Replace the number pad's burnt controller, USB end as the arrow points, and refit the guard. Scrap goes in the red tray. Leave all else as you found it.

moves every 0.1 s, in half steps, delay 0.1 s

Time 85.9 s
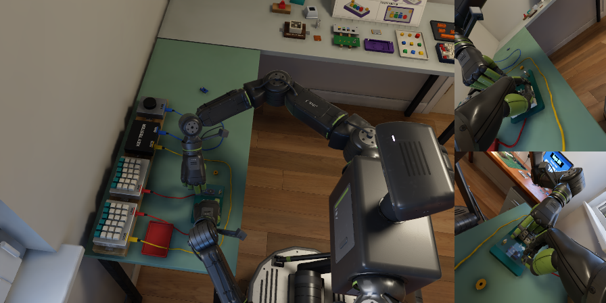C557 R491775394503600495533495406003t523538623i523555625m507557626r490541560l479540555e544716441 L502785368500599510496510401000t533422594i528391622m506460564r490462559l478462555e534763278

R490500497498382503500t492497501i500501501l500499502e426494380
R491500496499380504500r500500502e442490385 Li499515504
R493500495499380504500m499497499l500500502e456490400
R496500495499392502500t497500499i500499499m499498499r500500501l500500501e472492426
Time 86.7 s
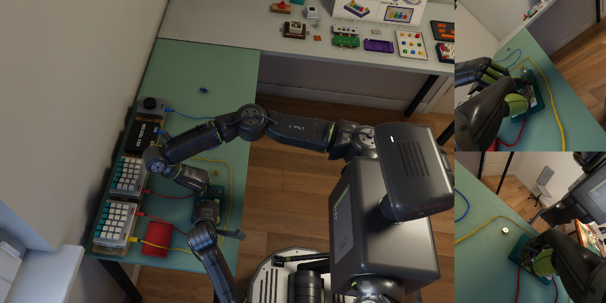C557 R490774393506600500600494496010t519534624i524560626m507557626r490541563l478539557e530715414 L502785367500599511496511401000t533422594i529390621m506460564r490462559l478462555e534763278

R502490501500614500500t498494500i500506499m499507500r500500502l501500501e535496592
R502490501500616500500t496496500i500506499m499504499l501500502e554496607
R503496502500616500500t495498500i500503500e566498611 Li497516504
R502494501500616500500i500499500r500500502
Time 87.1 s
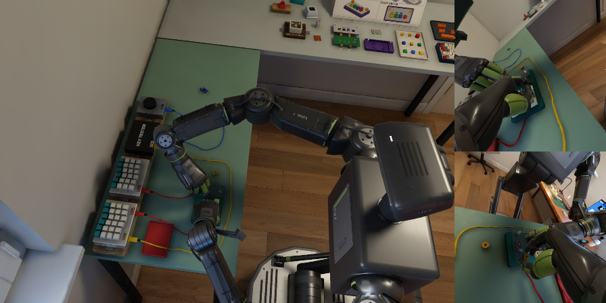C557 R490774393504600497568496426022t519529624i523565625m507565626r490541564l479539558e538715433 L502785367500599511496511401000t533422594i529390621m506460564r490462559l478462555e534764278

R504498501500616500500l500500501
R503494500500612500500t499500500e583476579 Le497494505
R504496498497596500500
R502498497499580502500
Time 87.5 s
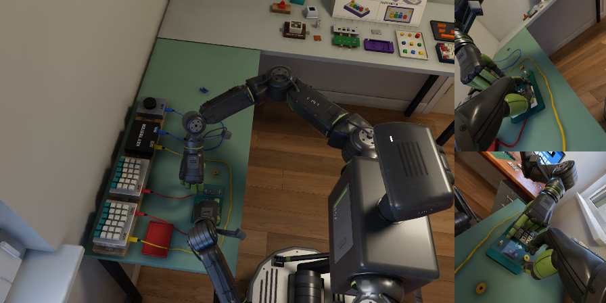C557 R490773394500600496488496401022t516528624i523565625m506565625r490541566l479539559e555711453 L502785368500599510496510401000t533422594i529391621m506460564r490462559l478462555e534764278

R502500497500572500500e530454519
R502498497500564500500
R502496497500554500500 Li498515504
R502498497500548497500e502464497
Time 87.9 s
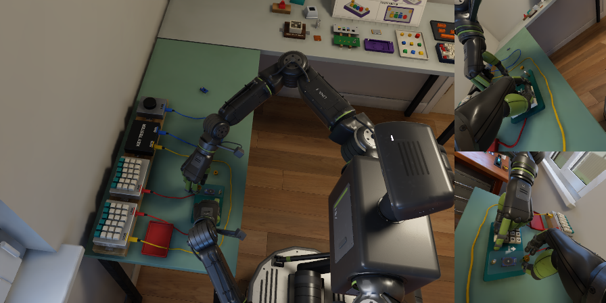C557 R490773394497600496438495422022t516528624i523564625m506565625r490541566l479539559e562702458 L502785368500599510496510401000t533422594i529391621m506460564r490462559l478462555e534763278

R503498495500546497500e503492502
R503500495501546498500e502516504
R502500497501554498500
R501500498503562500500
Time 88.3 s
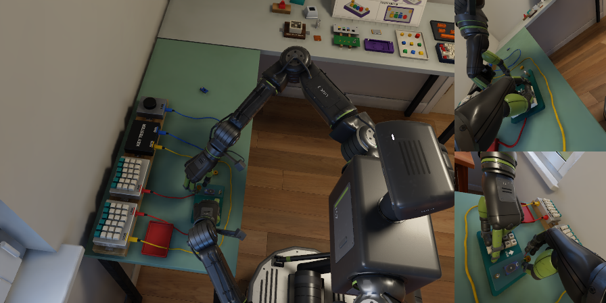C557 R491773393496600497415495448022t516528624i523564625m506565625r490541566l479539559e563700458 L502785368500599510496510401000t533422594i529391621m506460564r490462559l478462555e534763278

R498498499502566501500 Li498515504
R498498499503578500500
R500500497502598497500e439508454
R498500496503612500500 Li498514504
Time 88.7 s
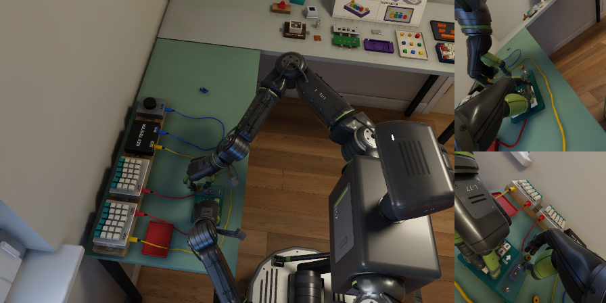C557 R491773394495600500400495497022t516528624i523564625m506565625r490541566l479539559e559704456 L502785368500599510496510401000t533422594i529391621m506460564r490462559l478462555e534763278

R497498498504616501500e417508416
R498500499504616498500
R498502499504616498500e431522407
R500506497502616497500e440498405 Li497515505e500494503
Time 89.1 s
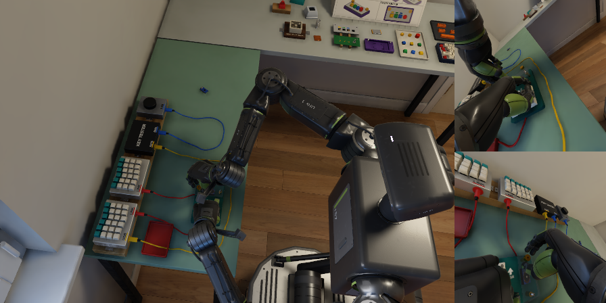C557 R490773393496600503432495573022t516528624i523564625m506565625r490541566l479539559e543707440 L502785367500599511496511401000t533422594i529390621m506460564r490462559l478462555e534764278

R501508498502618497500e449464400
R500502500504592498500e467468425
R501500498501544498500 Li497514504
Li498514504
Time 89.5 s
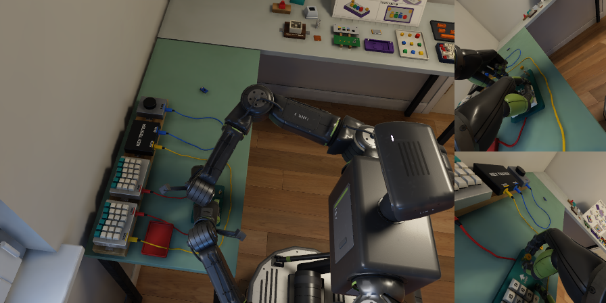C557 R490774393500600506504494600022t515529624i524564625m506565625r490541566l479539559e532703421 L502785367500599510496510401000t533422594i529389621m506460564r490462559l478462555e534763278

R500500503500502500500
R500500503500500500500
R500500500t500504500i500496500m500495500 Li498514504
hold
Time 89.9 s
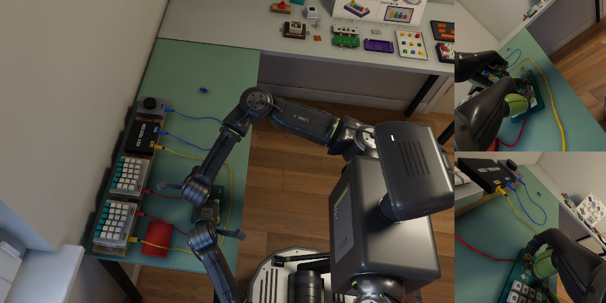C557 R490774393501600505510495599022t515528624i523564625m506565625r490541566l479539559e532703420 L502785367500599510496510401000t533422594i529390622m506460564r490462559l478462555e534763278

Rt500499500i500496500m500495500
Rt500503500i500499500m500500499
Rt501510497i500497499m500497498r500500498l500500499
Rt502516495i499495498m500495497r500500497l501500497
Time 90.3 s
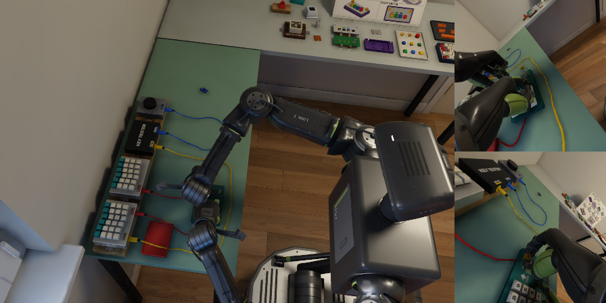C557 R490774393501600505509495599017t515529625i524561625m506561625r490541566l479539559e532703420 L502785367500599510496510401000t533422594i529390621m506460564r490462559l478462555e534763278

R502500501500474500500t502518494i499494497m499494497
R502500504499428502500i499494498r500500497l501501497
R504500508499394502500r500500497l501500497e533466563 Li498515504
R507500507497382500500m500494498e545462574
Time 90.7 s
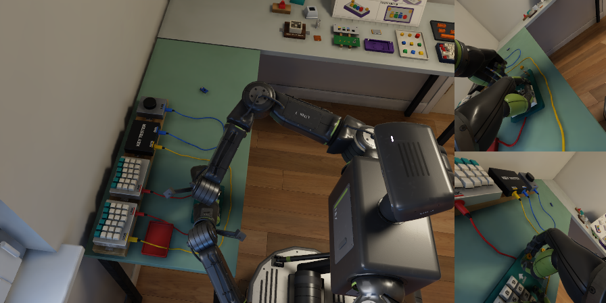C557 R490774393498600504475495597015t520530624i523559624m505561624r490541562l479540556e534702424 L502785367500599510496510401000t533422594i529389621m506460564r490462559l478462555e534763278

R508500506498380499500r500500497l500500498e557468582
R508500506500380500500t493516495l500500498e566484587 Li498516504
R508500506499380502500r499501497e576490589
R509500509499380502500t489514496i500498500m501492498l500501498e581492583 Li498517504
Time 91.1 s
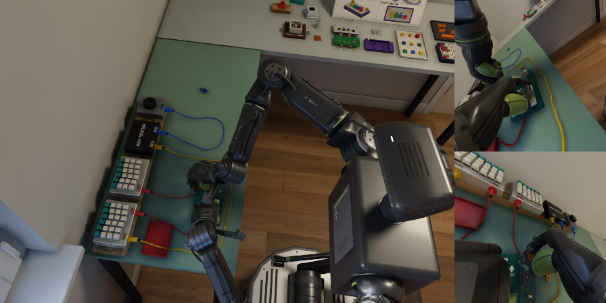C557 R490774392495600502409495542007t529536623i523555623m505561625r491541559l479539553e545695441 L502785367500599510496510401000t533422594i529389621m506460564r490462559l478462555e534763278

R507498510499392502500e571490563
R505496506496412502500t491506498r500501498e547482534
R503498502496428502500t494505498i499496499m499492497l500501499e523468509 Li498517504
R503498502499436502500t494506498r500501499 Li498517504
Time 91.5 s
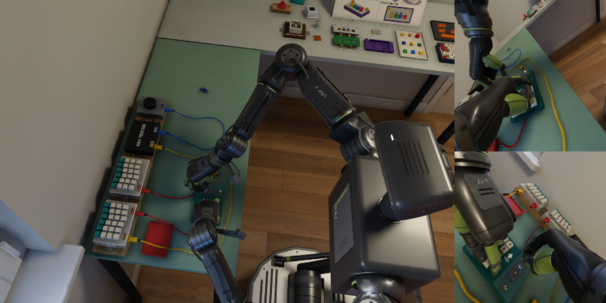C557 R490775393495600498405495470000t523544621i523556624m507560625r490542557l479541552e558692453 L502785368500599510496510401000t533422594i529390621m506460564r490462559l478462555e534763278

R500496503499450502500m499491497r500501499e490448473
R498496506499466502500i500495498l500501500e493472483
R497496505500474503500 Li497517505
R497496505500476503500
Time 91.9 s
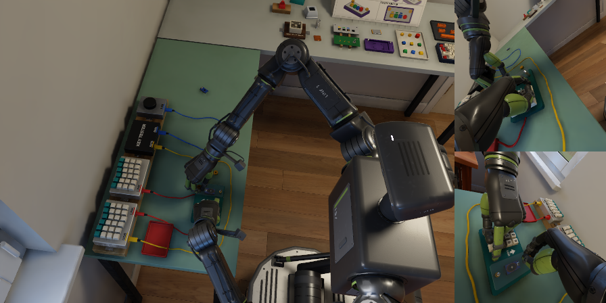C557 R491775393497600497420495440000t523544621i523555624m506558625r490543556l478542551e558684450 L502785367500599510496510401000t533422594i529389620m506460564r490462559l478462555e534763278

R497496505499476502500t493504498i499497499m500494497 Li498519505
R497498505499474502500t493503500m500495498
R497498505500474503500t493501500i499498500m500496498
R497496505500474503500i500498500e510552517 Li498518505
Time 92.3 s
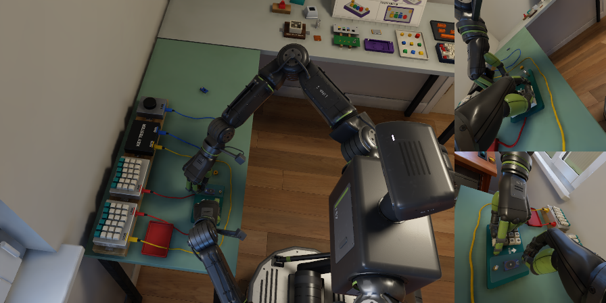C557 R491775393497600496433495426000t524543622i523555624m506557625r490543556l478542551e560694455 L502785368500599510496510401000t533422594i528390621m506460564r490462559l478462555e534763278

R497498505500472500500t492499501i500499500m500497499
R495498507500454500500t492497501r500500501l501499501e493560503
R494498505499432502500t492496501i500501500m500498499r500499502l501499502e477560488 Li498519505
R494500505498420503500m500498499r500499503l501499503e462548470
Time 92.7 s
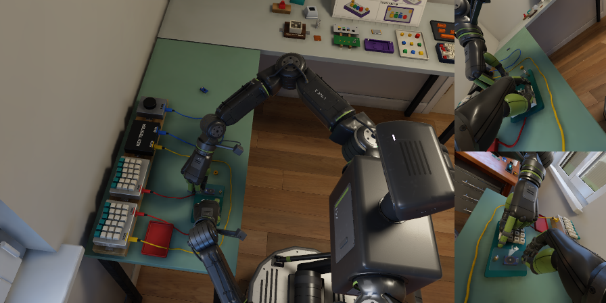C557 R491774393499600496458496409000t524542623i523555625m506557625r490543556l478542551e560705457 L502785367500599510496510401000t533422594i528390621m506460564r490462559l478462555e535763278

R492500504498404503500t492496501r500499504l500499503e438532449
R490498503499390502500l500499503 Li499518505
R490498500499382502500t492496501r500499503l500499503
R491500496498380503500m500498499r500499503e419512390
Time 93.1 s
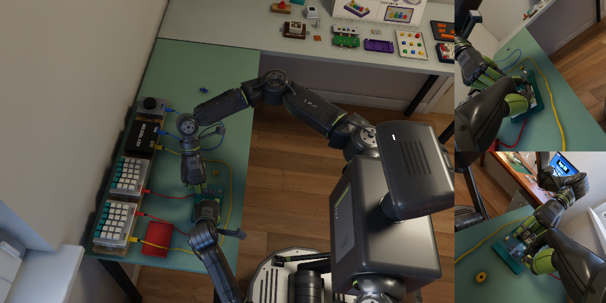C557 R491774394503600495541495409004t523539623i523556625m506559626r490541561l478540555e544714442 L502785368500599510496510401000t533422594i528391622m506460564r490462559l478462555e534763278

R493500495499380502500e426498380
R493498495499382502500t493501500i500499500m500496499e437494381
R495498494499380502500t494505499i500496499m500494498r500501499l501500499e455492394
R496498492499390502500t496504499i500497499m500495498r500500498
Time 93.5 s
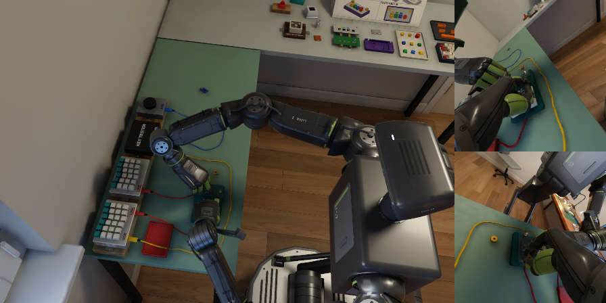C557 R491774395505600498593495463005t522539623i524557625m506560626r490540563l478540557e533713424 L502785368500599510496510401000t533422594i529391622m506460564r490462559l478462555e534763278

R499498492500438500500t499501500i500499500m500498499r500500499l500500499 Li498517504
R499498492500494500500t500497500i500502500m500501500r500499501l499500501
R499496494502552501500t499495500i500504500m500503500
R501492496502596501500t498493500i500506499m500505499r500500501l500500501e522502562 Li498516504
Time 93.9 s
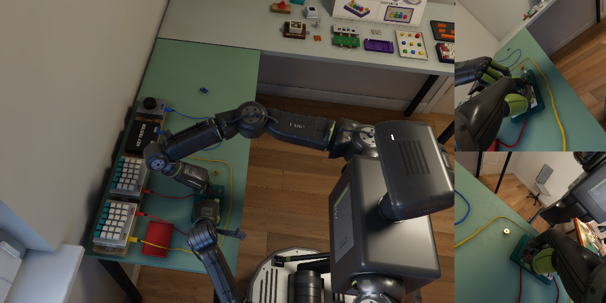C557 R490774394505600500600495492006t524539623i524558625m506561626r490540562l478540556e530713414 L502785368500599510496510401000t533422594i529391622m506460564r490462559l478462555e534763278

R501490498500614500500i499504499e538496591
R503490500498616499500i499502500e550494605
R504492501500616497500i499501500e569492610
R503494500500616500500t497498501i500502501r500500502l501500501e576490606
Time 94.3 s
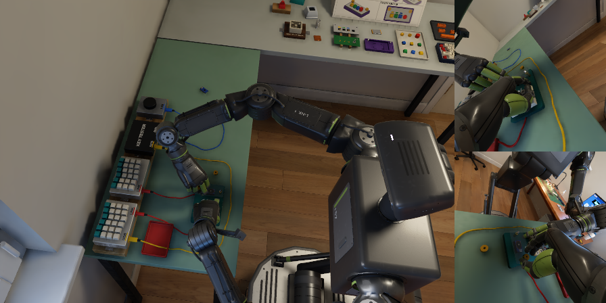C557 R490773394503600496552495415016t522533623i523563625m506565625r490540563l478540557e541712438 L502785367500599511496511401000t533422594i529390621m506460564r490462559l478462555e535763278

R503496500500616500500t495497501
R503496500500614500500t495497501l500500502e582476581 Le497498505
R504496498499600502500t496498500r500500501
R502496497499584502500r500500501l500500501
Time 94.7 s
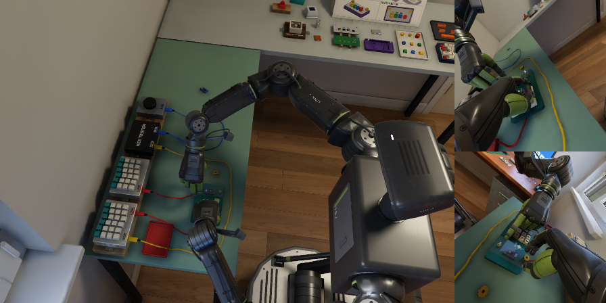C557 R490773394500600496481496402020t517530624i523564625m506565625r490540565l478540558e554709452 L502785368500599510496510401000t533422594i529390621m506460564r490462559l478462555e535763278

R502498497500574500500e530450517
R502498497500560500500l501499501
R502498497500548500500
R502498497498542499500e495450487
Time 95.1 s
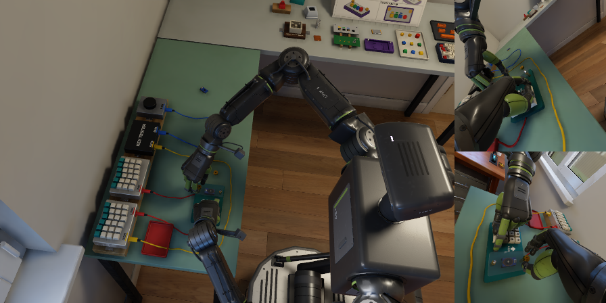C557 R490773394496600497432495426021t516529624i523564625m506565625r490540566l479539560e562696456 L502785368500599510496510401000t533422594i529390621m506460564r490462559l478462555e534764278

R502498497500540497500e495464489
R503498495500538497500e500490497
R505500496501544498500e506524509
R502500497501556498500e507556517
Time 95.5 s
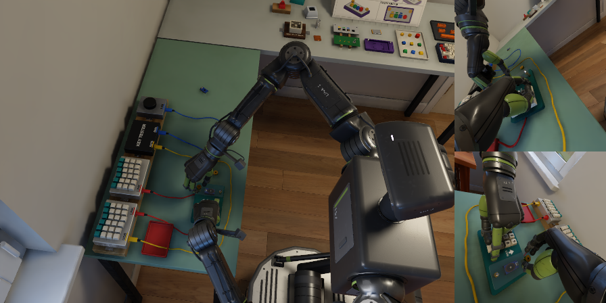C557 R491773394496600497416495446021t516529624i523564625m506565625r490540566l479539560e561692455 L502785368500599510496510401000t533422594i529390621m506460564r490462559l478462555e534763278

R500500497503568500500e496572509 Li498516504
R498498499503576500500e480562493
R498498499503590500500
R497498498503606500500e431516446
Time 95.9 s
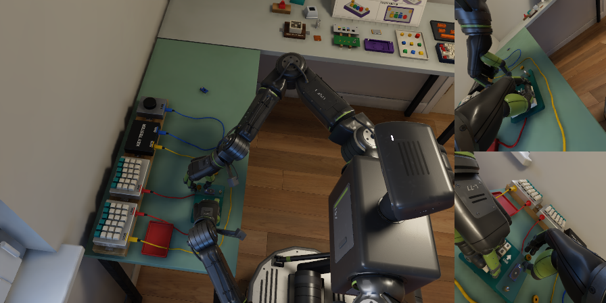C557 R491773394495600500400495506021t516529624i523564625m506565625r490540566l479539560e558706455 L502785368500599510496510401000t533422594i529391621m506460564r490462559l478462555e534763278

R498500496504614498500
R498500496504616498500e416504411
R498504499504618498500e424506407
R498502499504618498500e435502405 L501520491
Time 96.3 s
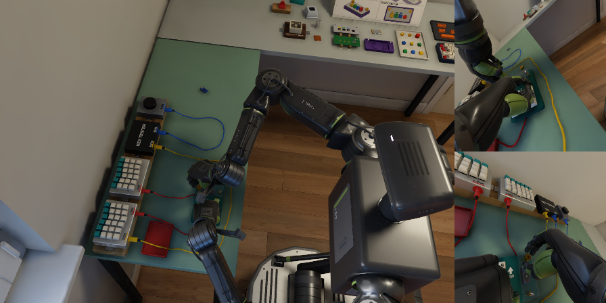C557 R490773394496600503432495573021t516529624i523564625m506565625r490540566l479539560e545708443 L502785368500599511496511401000t533422594i529390621m506460564r490462559l478462555e534763278

R501506498505616496500e444476403 Le499494502
R501506498505608496500e456460407
R498500499503568500500e476470441
R502500501500526500500t500499501
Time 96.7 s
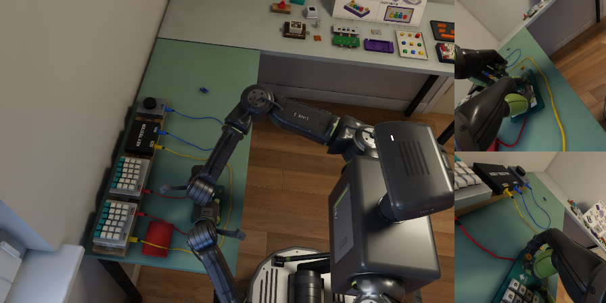C557 R490774393500600505505495600021t515529624i524565625m506565625r490540566l479539560e533704423 L502785367500599510496510401000t533422594i529389621m506460564r490462559l478462555e534763278

Li497517505
hold
Rt500505500i499494500m500496500 Li497517505
Rt500506500
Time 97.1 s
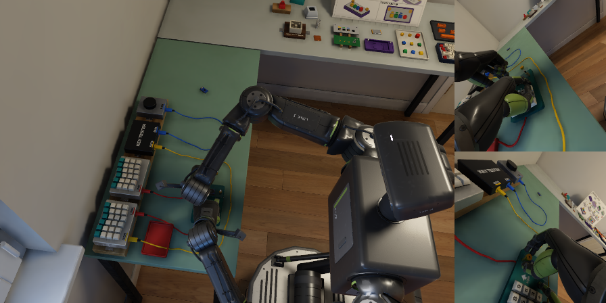C557 R490774393500600505510495599022t515528625i524565626m506565625r490540566l479539560e532703420 L502785367500599510496510401000t533422594i529390621m506460564r490462559l478462555e534763278

Rt500502499m500495500
Rt500504499i499496499m500500499 Li497518505
Rt500510497i499494498m500498499r500500499l500501499
Rt501517495i498491497m500495498r500500497l500500497
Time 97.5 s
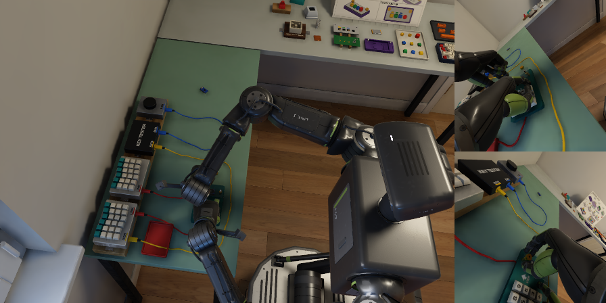C557 R490774393500600505510495599018t515529625i525562626m506562625r490540566l479539560e532703420 L502785367500599510496510401000t533422594i529389621m506460564r490462559l478462555e534763278

R504500501501490498500t501521493i498490496m500493497l501500497
R505500503498450499500r500500497l501500497
R505500506498406499500t501519494r500500497l501501497e527466551
R508500506498384499500e540460568 Li497519505
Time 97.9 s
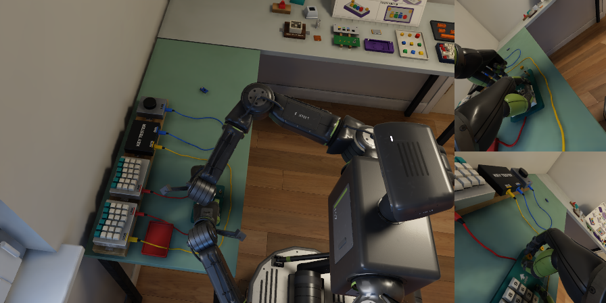C557 R490774393499600504486495599014t519531625i524557624m507561624r491540562l479539556e533701423 L502785367500599510496510401000t533422594i529389621m506460564r490462559l478462555e534763278

R508500506498380499500i499496499r500500497l500500498e550468578
R508500506498380499500t494519494r499500497l500500498e562480589
R508500506499380502500l500500498e575492595 Li498520505
R510500507499380502500r500501498l500501498e585512598
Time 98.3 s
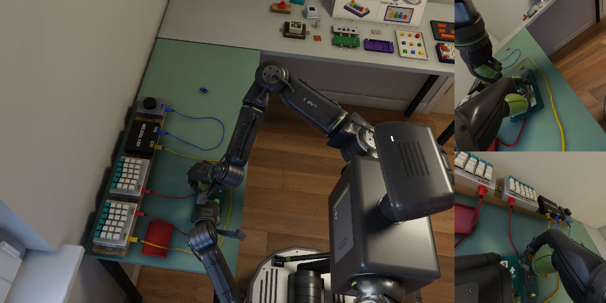C557 R490774393496600502415496553007t529536623i523553623m507562624r490540559l479540553e543695438 L502785367500599510496510401000t533422594i528389621m506460564r490462559l478462555e534763278

R509498509499386502500i500498500m499492498e581510580
R506496512499404504500r500501499l500501499 Li497521505
R505496503498422503500t493504498i499497499m499495498r499501498l500501499
R502496501499432502500t494506497i499496498m500494497
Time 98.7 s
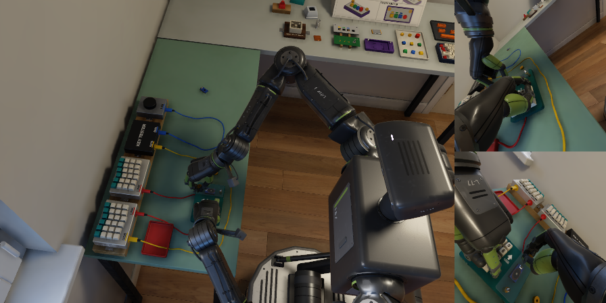C557 R491774394495600499402495480000t523544621i523555624m506560625r490541557l479541552e558695454 L502785368500599510496510401000t533422594i529390621m506460564r490462559l478462555e534763278

R502496501499438502500t494507497i499495498m500493497r500501499l500501499e500452486
R500494503498452503500t494507498r500502500
R498494503498464503500e497478490
R495494504499468504500
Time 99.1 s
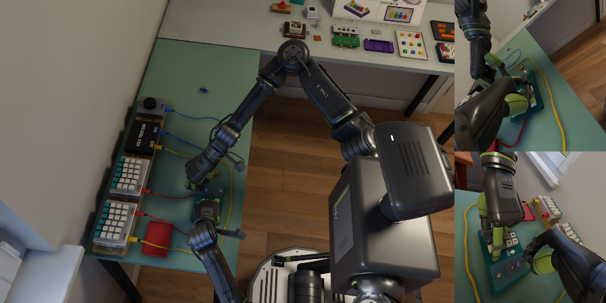C557 R491775394497600497420496441000t523544622i523555624m506559624r490543556l478542551e559687452 L502785368500599510496510401000t533422594i528390621m506460564r490462559l478462555e534763278

R496496502499468504500
R498496503500468503500t493505498i499496499m500496499
R497496505500468503500t493503499i500497499m500497499e514566525
R495496504500468503500t492501500i500498500m500498500 Li498519505
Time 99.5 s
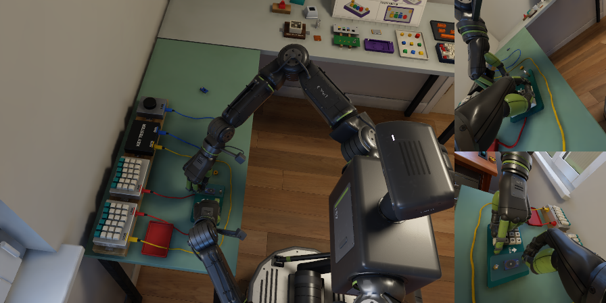C557 R491775394498600497433496426000t524544622i523555624m506558624r490543556l478542551e560695455 L502785368500599510496510401000t533422594i528390621m506460564r490462559l478462555e534763278

R494496505500456503500t492499501
R495496504499436504500t492498501i500499500m500499500r500500501l500499501
R493498503498424503500r500499502l501499502e471540479 Li499519504
R492498504498412503500t492498501r500499503l501499503
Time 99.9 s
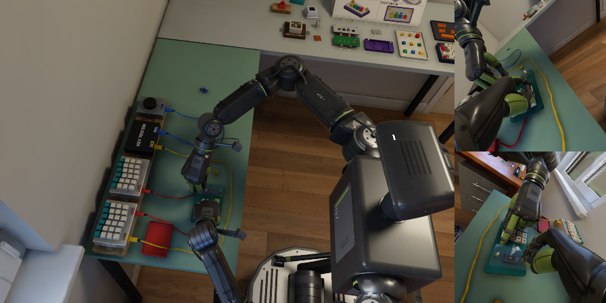C557 R492774394499600496466496406000t523542623i523555625m506558625r490543557l478541551e560706456 L502785368500599510496510401000t533422594i528390622m506460564r490462559l478462555e535763278

R490498503499394504500r500499503l501499503
R490498500499384504500t492498501r500499503l500499503e417520413
R490498497498382503500t492498500r500499503l500499503e415508395
R491498496498380503500t492498500i500500501m500499500e422506385
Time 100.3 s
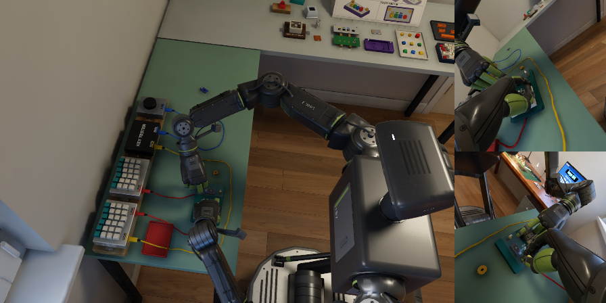C557 R491774395503600496542495410001t523541624i523555625m506559625r490541561l478540555e546712444 L502785368500599510496510401000t533422594i529391621m506460564r490462559l478462555e534763278

R492500494498380503500t492498500r500499502e433506383
R493500493498380503500l501500501e448504391
R496498492499380502500i500499499r500500502e465492408
R496498492499414502500t493498500i500500499m500499499l500500501e480490442 Li498518505
